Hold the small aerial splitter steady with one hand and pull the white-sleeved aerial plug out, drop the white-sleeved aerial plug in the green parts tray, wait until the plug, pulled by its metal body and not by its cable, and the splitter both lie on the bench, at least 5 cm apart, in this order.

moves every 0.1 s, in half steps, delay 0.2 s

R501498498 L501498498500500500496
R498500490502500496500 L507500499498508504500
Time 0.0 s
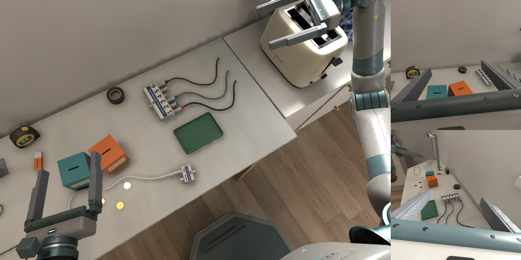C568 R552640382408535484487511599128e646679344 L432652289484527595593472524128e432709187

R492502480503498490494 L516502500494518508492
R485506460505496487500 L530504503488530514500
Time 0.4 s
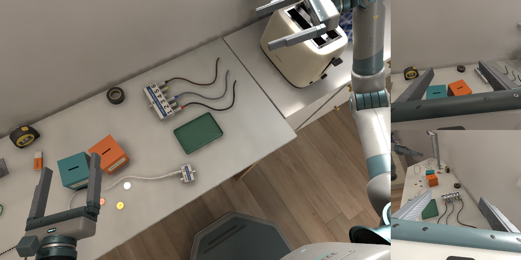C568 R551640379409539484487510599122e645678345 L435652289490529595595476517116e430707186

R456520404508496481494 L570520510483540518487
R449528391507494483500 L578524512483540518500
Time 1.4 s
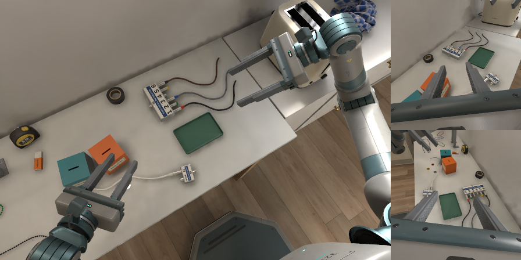C568 R530656337424563484483505598092e634679347 L464666294530554579593500464051e423697193

R450568394505494482496 L561560505483540518492
R451574397505494482500 L557562503483540518500e509504550
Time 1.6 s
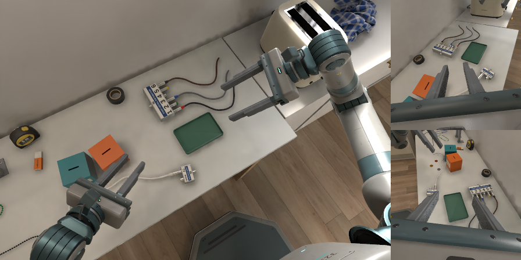C568 R525661328427567484482504598086e629680347 L469671294536559572588502453038e423696196

R449578400507494483500 L555566502483540518500
R450582406508494481500 L549568501483540518500
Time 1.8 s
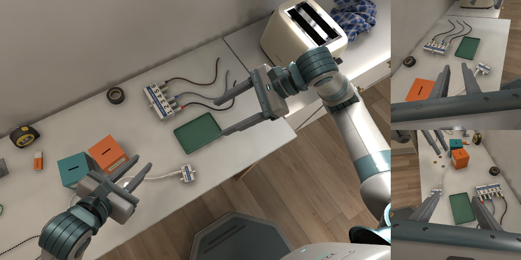C568 R521667319431571484480504598082e622681347 L474677295541564565582505443030e424696200

R452586411508496481500 L547570500483540518500
R458588421506496480500 L539566498483540518500
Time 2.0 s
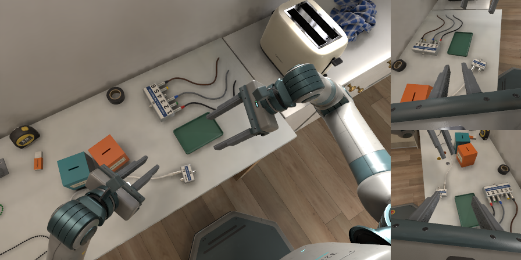C568 R518672313434573484479503598082e619682347 L477681295543568559577506436030e424697202

R461586432507496483500e426538472 L536562496483540518500
R469582447507494483500e439532474 L527558496483540518500e503488545
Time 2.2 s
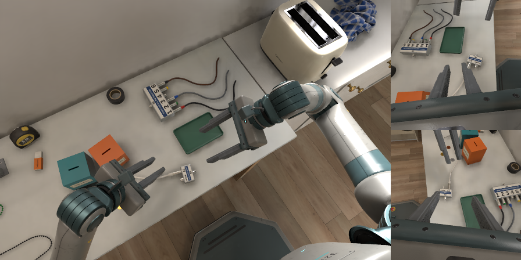C568 R512682304440578485478502598082e608686345 L482688295547574548566506425030e426697208

R474576459507494483500e458508489 L522552496483540518500e494472542
R481568472505494482500e472490501 L517544493483538518500e485454537
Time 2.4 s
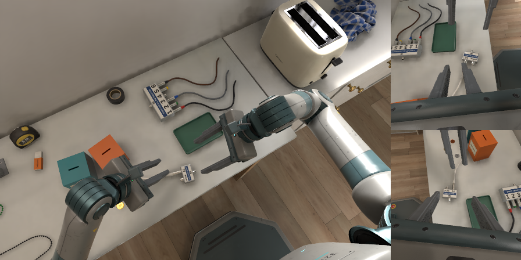C568 R509689300444581486477501597082e602689343 L484693295548579539557506418030e426697212

R485558481507496483500e474484502 L514536491483538518500e479444539
R492546489507496483500 L509528491484536517500e480442537
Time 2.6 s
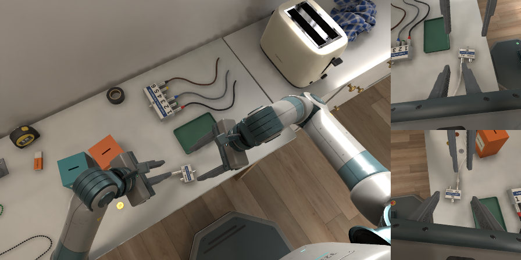C568 R507695297448585486475501597082e599688342 L486698295547583529547505412030e425694215

R497534494506496485500 L506520492487532516500e481442535
R499520497504498488500 L503512495490524510500e486454526
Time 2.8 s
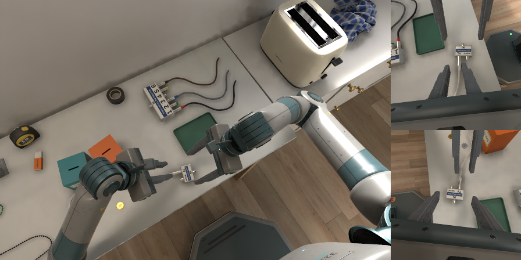C568 R506700296453587487474500597082e597687342 L487701294546587520537502407030e424689218

hold
hold
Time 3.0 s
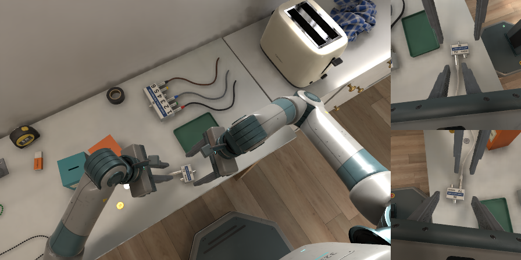C568 R506702296457589488473500596082e595687342 L487702294544589514529501404030e422684220

hold
hold
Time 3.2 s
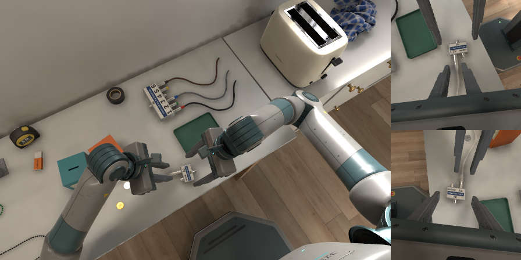C568 R506702296458590488473500596082e594687342 L487702294543589512527500404030e422683221

hold
hold
R504496497 L504498497
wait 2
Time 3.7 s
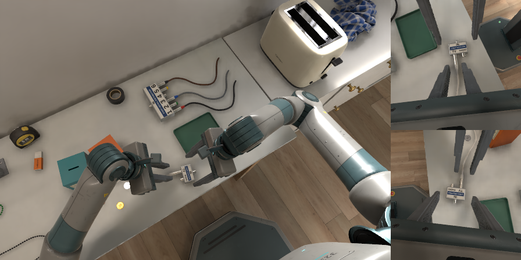C568 R506702296458590488473500596082e594687342 L487702294543589512527500404030e422683221

L503498499
hold
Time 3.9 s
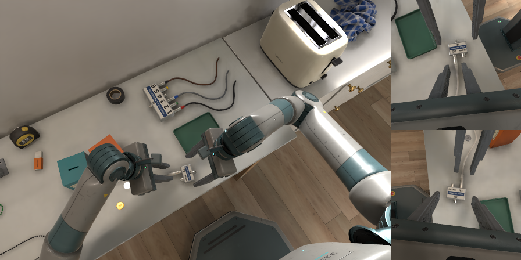C568 R506702295458590488473500596082e594686342 L487702293543589512527500404030e422683221

hold
R496510498500500500495 L511506501501500503497
R493520496500498500490 L517516502501500503493
R489530494 L523528503500498500500
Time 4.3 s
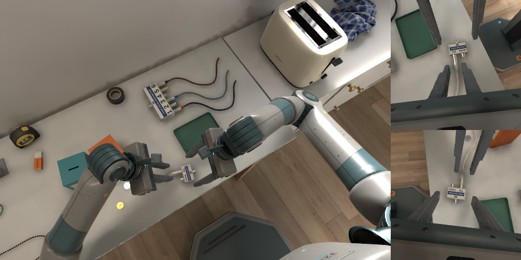C568 R506702295458590488473500596080e594687342 L487702293543589512527500404029e422683221

R488534493 L522532505500498500500
R487532495 L520532504
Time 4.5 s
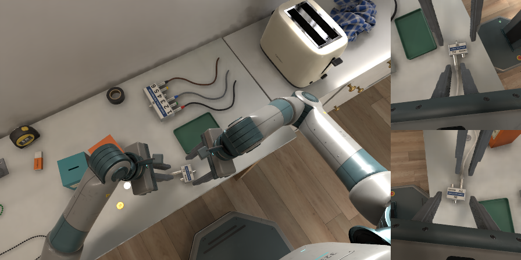C568 R505704295458590488473500596072e594688342 L488704294542590512527500404023e423684222

R488526496 L518526505
R493518496 L514520503
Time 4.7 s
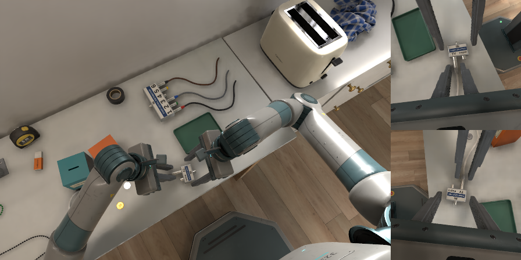C568 R504707295458590488472500596072e594690340 L490707294543590512528500404023e424686222

R496512495499500502497 L511512501
R499506497
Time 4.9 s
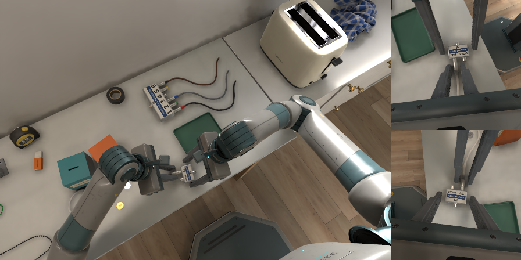C568 R503709295458590488472500596072e594691340 L492709295543590512528500404023e424688222

L503502499
hold
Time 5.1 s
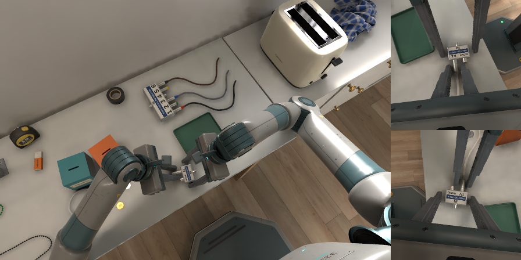C568 R502710294458590488472500596069e594692339 L492710295543590512528500404023e425688222

R503498499502500501493
hold
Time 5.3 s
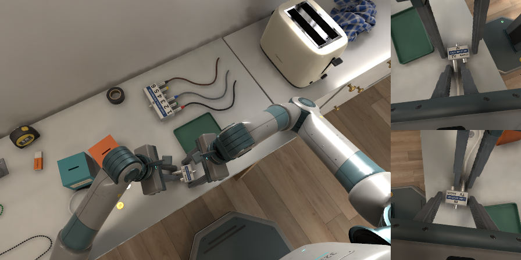C568 R502711294457590487472500596069e595692339 L492710295543590512528500404023e425688222

R501498498500500500480 L501498498500500500493
hold
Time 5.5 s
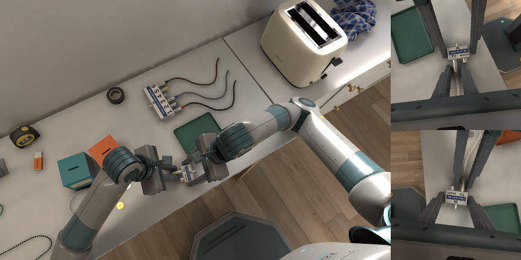C568 R502711294457590488472500596062e595692339 L492711295543590512528500404023e425688222

R500498500500500500500
hold
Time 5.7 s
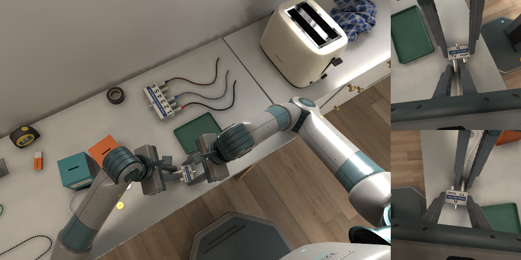C568 R502711294457590488472500596054e595692339 L492711295543590512528500404016e425688222

L503498499500500500484
hold
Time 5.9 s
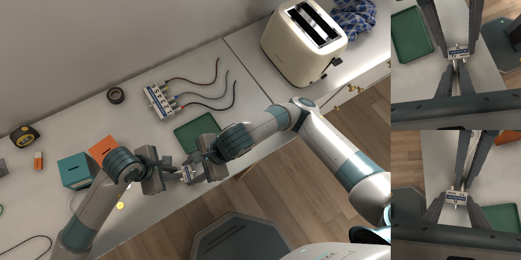C568 R502711294457590488472500596054e594692339 L492711295543590512528500404016e425688222

hold
hold
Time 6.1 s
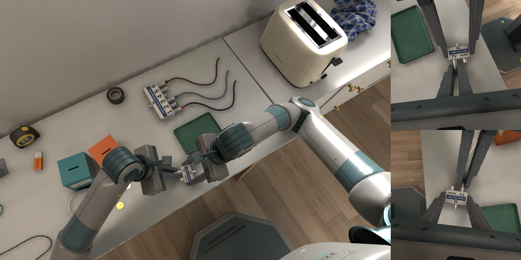C568 R502711294457590488472500596054e594692339 L492711295543590512528500404010e425688222

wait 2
L495498497
L489498494
L481498492
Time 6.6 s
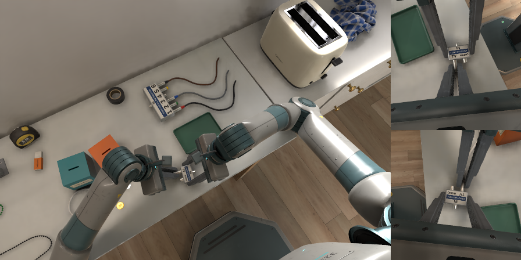C568 R502711294457590488472500596054e594692339 L492711295543590512528500404010e425688221

R504498500 L475498491
L469498490
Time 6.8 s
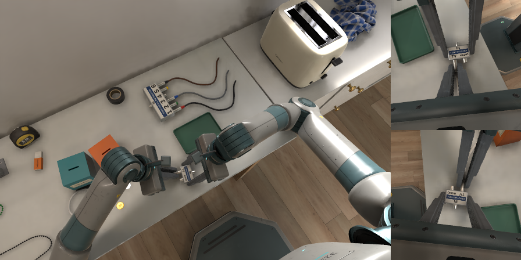C568 R501711294457589487472500596054e594692339 L492711294544589513527500404010e424688220

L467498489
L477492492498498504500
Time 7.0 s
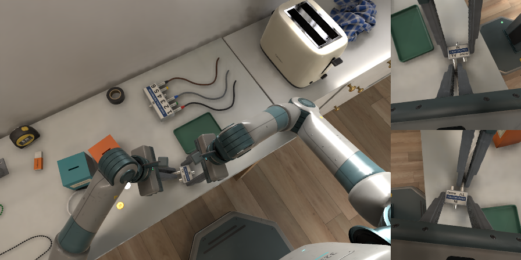C568 R501711294457589487472500596054e594692339 L489711294544589512528500404010e423688219

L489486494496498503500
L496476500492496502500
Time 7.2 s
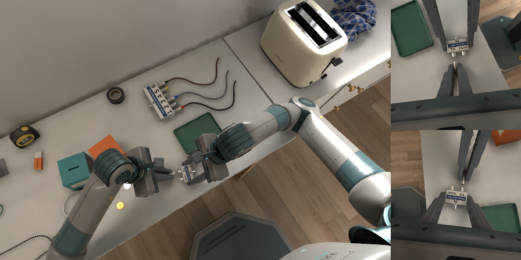C568 R502711294457590488472500596054e595692340 L487710293543590512528500404010e422687217

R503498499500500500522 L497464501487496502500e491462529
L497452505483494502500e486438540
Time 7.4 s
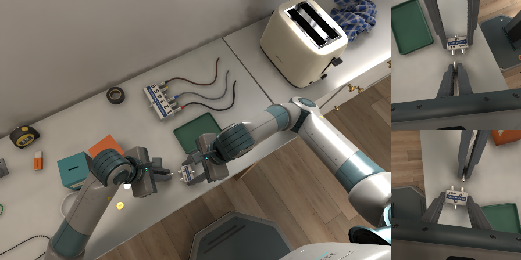C568 R502711294457590488472500596054e594692340 L486709293542590511529498404011e422686218

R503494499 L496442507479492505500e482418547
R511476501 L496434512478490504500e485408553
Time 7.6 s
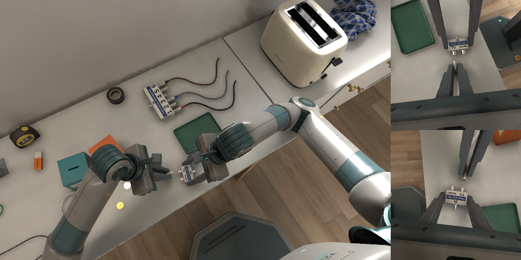C568 R502711294457590488473500596076e594692340 L486706293541591508530494405011e421681221

R519450503 L497430514477490506500e489404555
R526420507e500436534 L496428516476490503500e494404554
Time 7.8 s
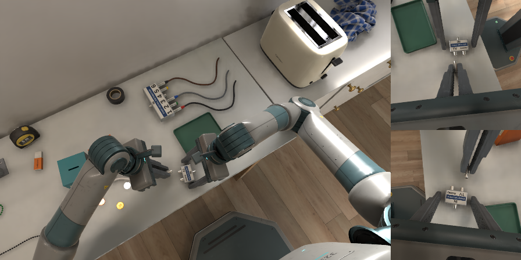C568 R502710294457590488473500596076e594692340 L485702294540591504532490406010e420678223

R529396509500500500511e501404546 L498430517476490503500e499404554
R534384513e506388548 L498432517476490503500e503406549
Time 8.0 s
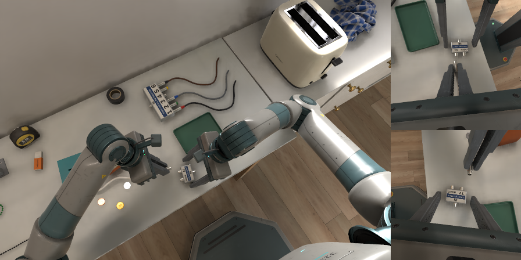C568 R504704295457590488472500596076e594687342 L485695296539592498536483408010e419666230

R537380515500498500503e521374550 L499434515476492503500e506408548
R549390526e542388545 L499442515478492502500e512414541
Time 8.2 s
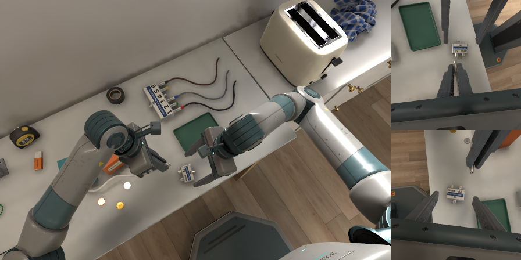C568 R507695296457590488473500596087e594678346 L484689297538592492538476411010e419658234

R562404542e564408536 L498450512481494501500e510422532
R576428556 L498462508486496501500e507436522
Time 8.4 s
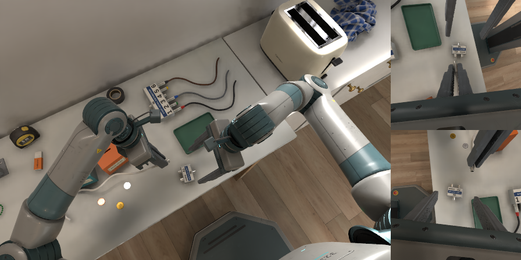C568 R510685298457590488472499596090e597668350 L484684298538592486540470413010e420650238

R587450567 L499472506490496502500e507452517
R591470571 L501484503
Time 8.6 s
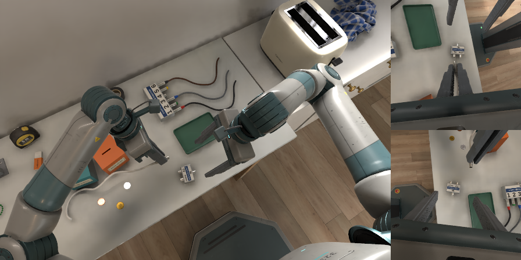C568 R516678302457590488472499596090e603661353 L484681299538591482542466416010e420644239

R589482568
R573492555
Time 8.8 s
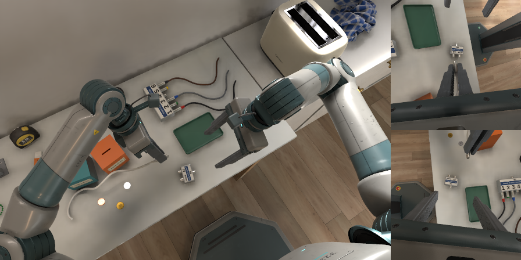C568 R523675308457589488472500596090e613660354 L484679300538591481543465417010e420641240

R554496540
R531498523
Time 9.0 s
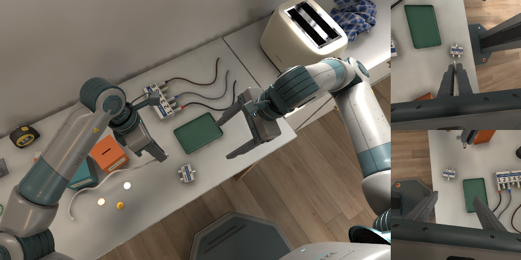C568 R530675313457589488472500596090e622660354 L484679300538591481543465417010e420641240

hold
hold
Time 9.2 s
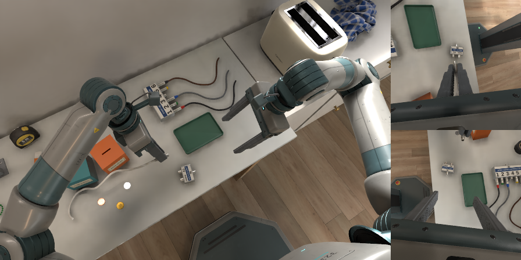C568 R533674316457589487472500596090e627660353 L484679300538591481543465417010e420641240

R501500498
hold
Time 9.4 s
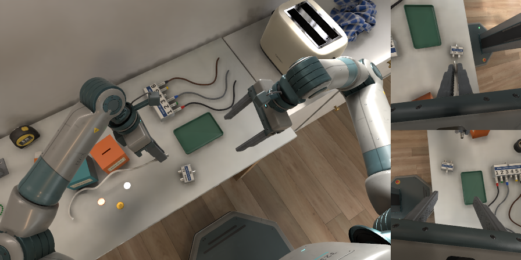C568 R534675316457590488472500596090e628660353 L484679300538591481543465417010e420641240

hold
L501498498498500499500
hold
R499498497
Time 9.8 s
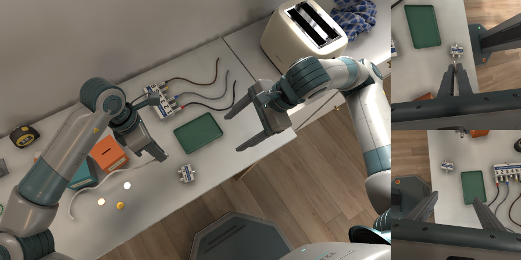C568 R534675316457590488472500596090e628660353 L484679300538591481543465417010e420641240

hold
hold
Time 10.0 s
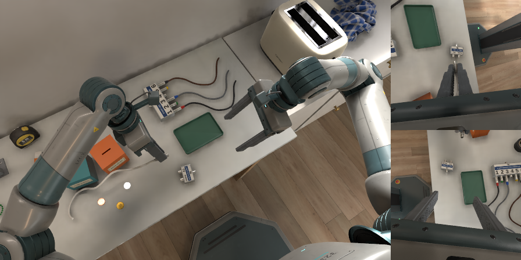C568 R534675316457590488472500596090e627660353 L484679300538590480543464417010e421641241

hold
L509496505
L517494516
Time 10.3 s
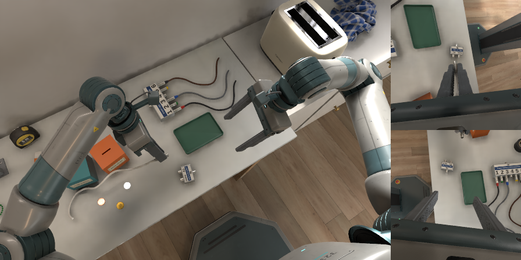C568 R534675316457590488472500596090e627660353 L484679300538590480543464417010e421641241

L531490530
L543490543502498501500
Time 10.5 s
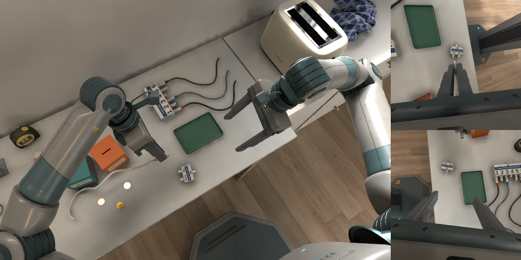C568 R534675316457590488472500596090e627660353 L485679301538590480543464417010e421641242

L558492558
L568498568502496501500
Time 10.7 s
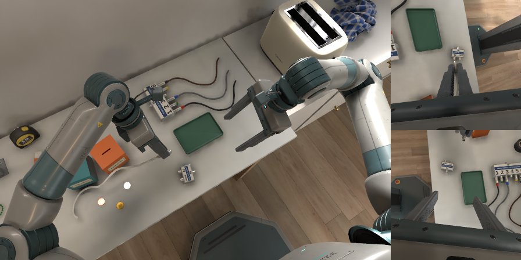C568 R534675316457590488472500596090e627660353 L488678304538590480543464417010e423640245

L576508574
L578520575500494500500
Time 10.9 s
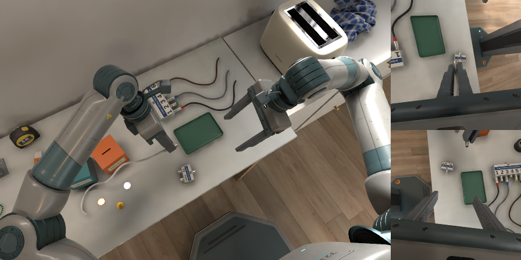C568 R534675316457590488472500596090e627660353 L493678310538590481544464418010e427640251

L575536572
L572552565503494499500
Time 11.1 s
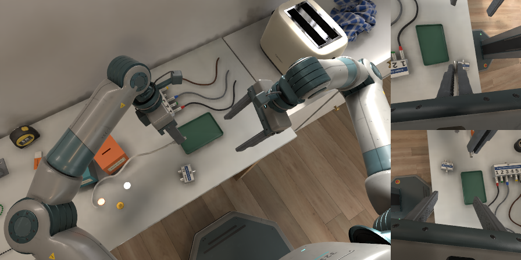C568 R534675316457590488472500596090e627660353 L499679316538590481544464418010e433640258

L561568555504494500500
L551578545511494501500
